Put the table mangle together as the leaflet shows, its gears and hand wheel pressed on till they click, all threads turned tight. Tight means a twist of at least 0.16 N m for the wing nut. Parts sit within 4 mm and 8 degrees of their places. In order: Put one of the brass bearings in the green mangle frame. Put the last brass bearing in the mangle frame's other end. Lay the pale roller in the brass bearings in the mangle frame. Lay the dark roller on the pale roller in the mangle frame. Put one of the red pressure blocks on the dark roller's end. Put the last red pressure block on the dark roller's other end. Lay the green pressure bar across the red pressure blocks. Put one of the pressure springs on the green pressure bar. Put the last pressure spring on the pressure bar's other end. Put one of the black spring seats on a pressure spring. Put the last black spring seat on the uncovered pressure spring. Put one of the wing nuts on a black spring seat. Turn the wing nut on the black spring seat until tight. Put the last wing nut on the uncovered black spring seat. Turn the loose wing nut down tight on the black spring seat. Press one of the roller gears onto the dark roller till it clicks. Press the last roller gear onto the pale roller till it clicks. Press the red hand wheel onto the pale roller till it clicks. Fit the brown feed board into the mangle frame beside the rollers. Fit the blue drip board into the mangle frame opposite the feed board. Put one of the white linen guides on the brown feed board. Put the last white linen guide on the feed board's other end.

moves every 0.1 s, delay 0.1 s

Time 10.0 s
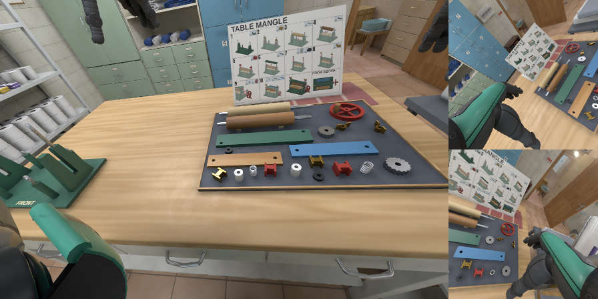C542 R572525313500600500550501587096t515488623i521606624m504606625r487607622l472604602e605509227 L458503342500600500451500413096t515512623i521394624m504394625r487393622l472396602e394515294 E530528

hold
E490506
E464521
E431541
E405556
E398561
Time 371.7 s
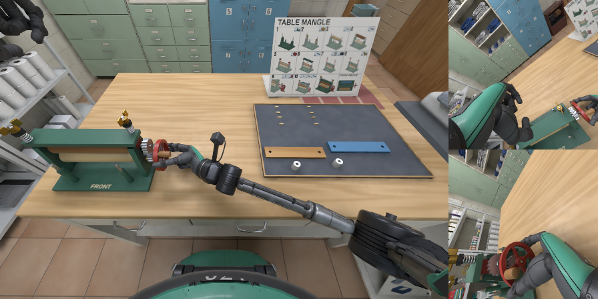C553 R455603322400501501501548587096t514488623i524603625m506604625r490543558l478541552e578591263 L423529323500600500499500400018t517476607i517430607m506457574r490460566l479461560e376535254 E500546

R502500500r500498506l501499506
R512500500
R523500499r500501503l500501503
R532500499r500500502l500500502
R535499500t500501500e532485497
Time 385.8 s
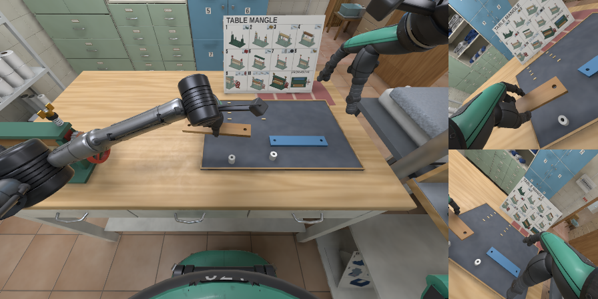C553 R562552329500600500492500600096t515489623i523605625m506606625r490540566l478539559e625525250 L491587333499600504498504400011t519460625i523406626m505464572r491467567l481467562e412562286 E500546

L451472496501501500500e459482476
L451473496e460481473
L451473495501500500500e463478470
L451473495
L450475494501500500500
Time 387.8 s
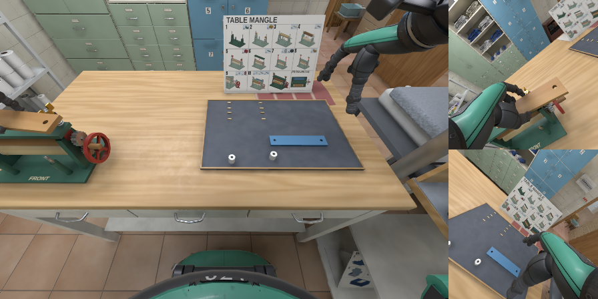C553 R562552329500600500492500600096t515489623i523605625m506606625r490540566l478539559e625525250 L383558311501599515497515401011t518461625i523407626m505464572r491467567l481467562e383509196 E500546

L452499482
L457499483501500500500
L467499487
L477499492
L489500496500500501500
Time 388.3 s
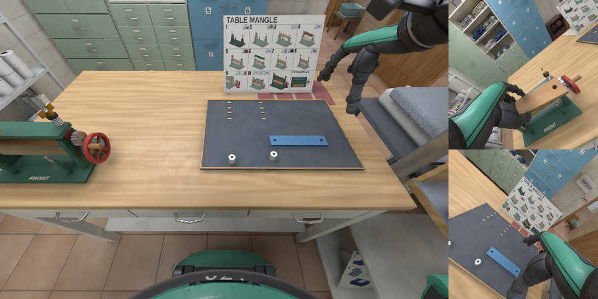C553 R562552329500600500492500600096t515489623i523605625m506606625r490540566l478539559e625525250 L359558302501599517497517401011t518461625i523407626m505464572r491467567l481467562e384516191 E500546

hold
hold
hold
L499511501500498500500
L498524501500497500500
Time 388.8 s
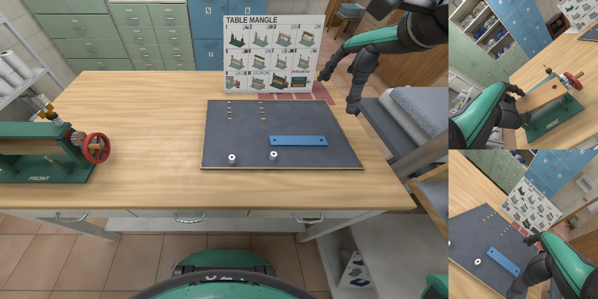C553 R562552329500600500492500600096t515489623i523605625m506606625r490540566l478539559e625525250 L356558301500599517497517401011t518461625i523407626m505464572r491467567l481467562e383517191 E500546

L498535501500496500500
L497539502499494501500
L497541502499494501500
L498540504500494501500
L498534511500495500500
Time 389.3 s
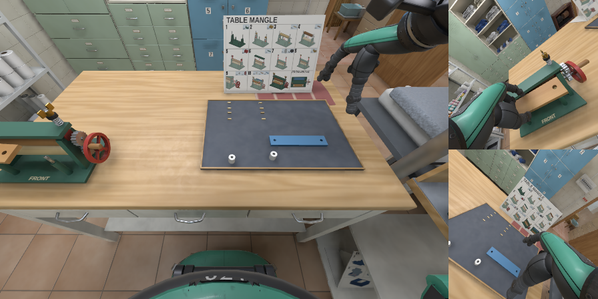C553 R562552329500600500492500600096t515489623i523605625m506606625r490540566l478539559e625525250 L355574301499599516504516401011t518461625i523407626m505464572r491467567l481467562e383516193 E500546

L499526518500497500500
L499516521
L500508518500499501500
L500502511
hold
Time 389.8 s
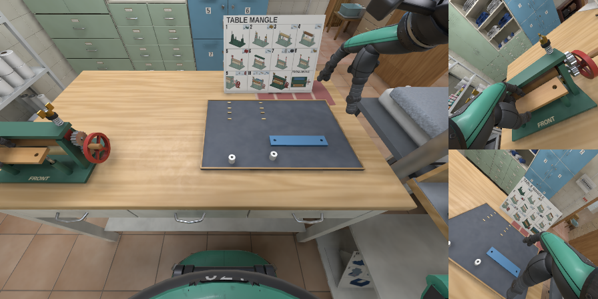C553 R562552329500600500492500600096t515489623i523605625m506606625r490540566l478539559e625525250 L355588309498599515510516402011t518461625i523407626m505464572r491467567l481467562e378516202 E500546

L500498500
hold
hold
hold
L501503500
L502507500501500500500
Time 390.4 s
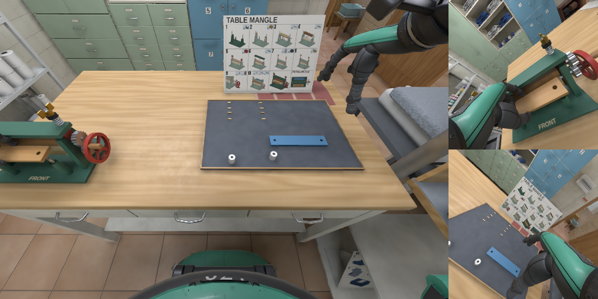C553 R562552329500600500492500600096t515489623i523605625m506606625r490540566l478539559e625525250 L354588310497599516510516402011t518462625i523408627m505464572r491467567l481467562e378516203 E500546

L502508501
L501506500
L500504500
hold
hold
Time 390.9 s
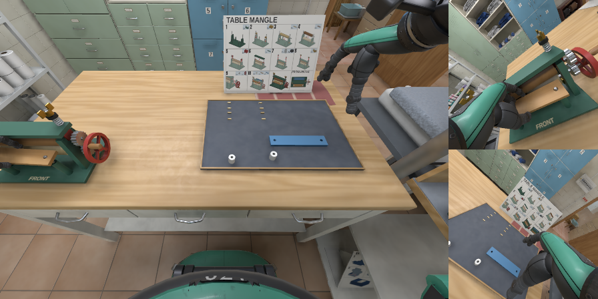C553 R562552329500600500492500600096t515489623i523605625m506606625r490540566l478539559e625525250 L355591310497599516510517402011t518462625i523407626m505464572r491467567l481467562e377517204 E500546

L500505500
L500511500
L499513500
L499512500
L499509500
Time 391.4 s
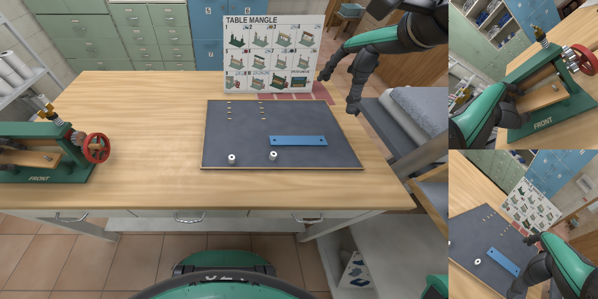C553 R562552329500600500492500600096t515489623i523605625m506606625r490540566l478539559e625525250 L355595311497599517510517402011t518462625i524407626m505464572r491467567l481467562e376517205 E500546

hold
hold
hold
hold
L500499500t505508500i500498500
Lt509507499i500499500
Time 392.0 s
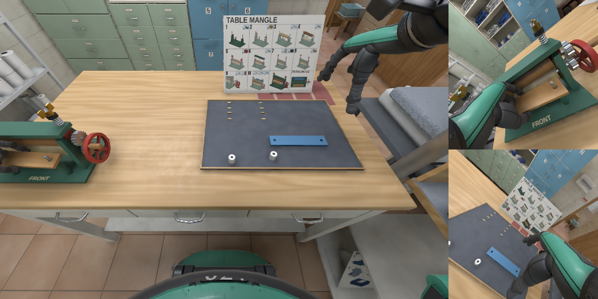C553 R562552329500600500492500600096t515489623i523605625m506606625r490540566l478539559e625525250 L355597310497599516510516402011t518462625i523407626m505464572r491467567l481467562e376518206 E500546

Lt509505498
Lt503508499i499498500
Lt497505500i498496499
Lt495503501
Lt496500501
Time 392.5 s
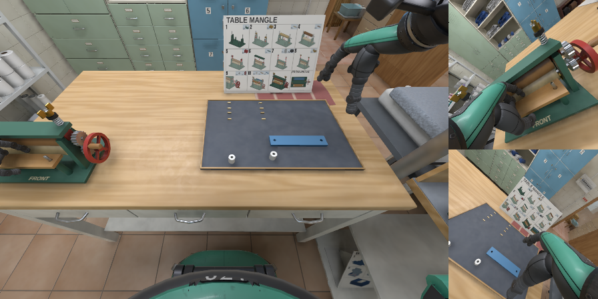C553 R562552329500600500492500600096t515489623i523605625m506606625r490540566l478539559e625525250 L355597310497599516510517402023t526472624i522404626m505464572r491467567l481467562e376518205 E500546

hold
Li499498500
Li499497499
Li499497499
Li500497499
L500498500
L500488500i501498500
L501478499i502499500
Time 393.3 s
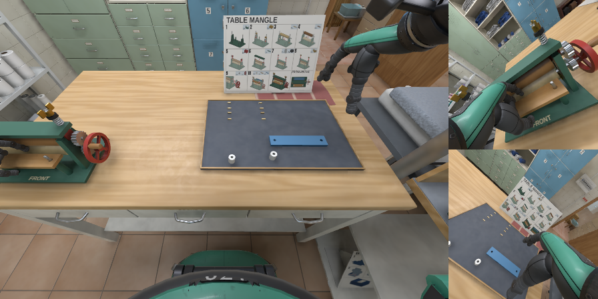C553 R562552329500600500492500600096t515489623i523605625m506606625r490540566l478539559e625525250 L355596310497599516510516402025t522472625i521401625m505464572r491467567l481467562e376518205 E500546

L501475489
L501475480
L500470478i499500500
L500463483
L500456490i499501500
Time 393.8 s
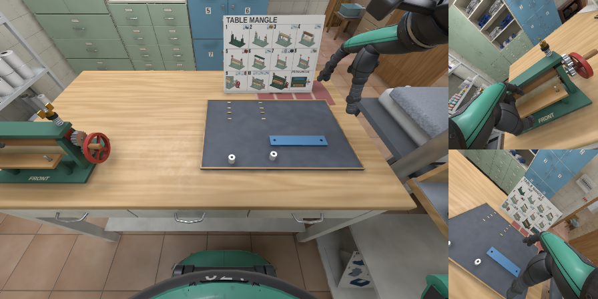C553 R562552329500600500492500600096t515489623i523605625m506606625r490540566l478539559e625525250 L355582303497599517510517402025t522472625i522401625m505464572r491467567l481467562e381515196 E500546

L500454496
L500456500
L500462500
L500471500
L499479499
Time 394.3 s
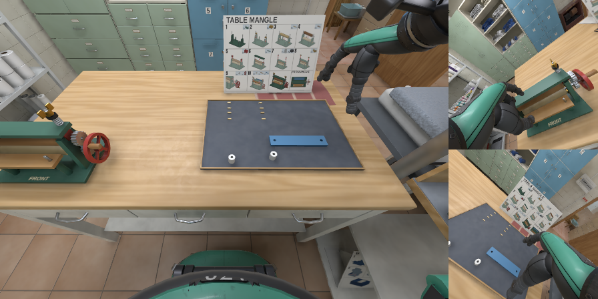C553 R562552329500600500492500600096t515489623i523605625m506606625r490540566l478539559e625525250 L355560302497599516510517402024t522472625i521401625m505464572r491467567l481467562e385512191 E500546

L499489500
hold
hold
hold
Rt501491497i498500500m498493500r500494499l502496500
Rt500502501i498496501m498483501
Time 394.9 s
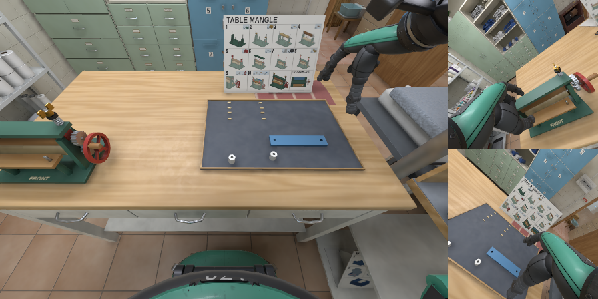C553 R562552329500600500492500600096t515489623i523605625m506606625r490540566l478539559e625525250 L355556302497599516510517402024t522472625i521401625m505464572r491467567l481467562e385512191 E500546

Rt499507502i499486504m498483501r500495500l502497501
Rt499514503i500486504m499484500r500497501l502498502
Rt500513501i500488502m500486499l502498503
Rt501513500i500497500m500487499r500499501l501499502
Ri500497500m500490500
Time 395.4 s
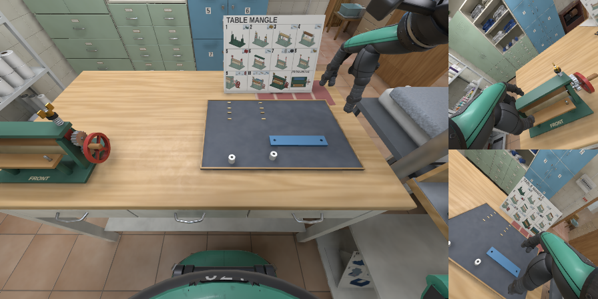C553 R562552329500600500492500600074t514498625i522590628m504583626r491533567l480534561e625525250 L355556302497599516510517402024t522472625i521401625m505464572r491467567l481467562e385512191 E500546

Ri500494500m500494500
hold
Ri500494500
Ri500495499
hold
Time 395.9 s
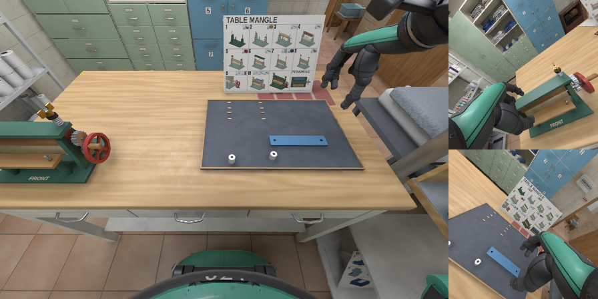C553 R562552329500600500492500600056t515506624i522583628m504573625r491533568l480534562e625525250 L355556302497599516510517402024t522472625i521401625m505464572r491467567l481467562e385512191 E500546

Ri499496499
Ri499495499
Ri500495499
R501500500i500495499
hold
Ri500499499
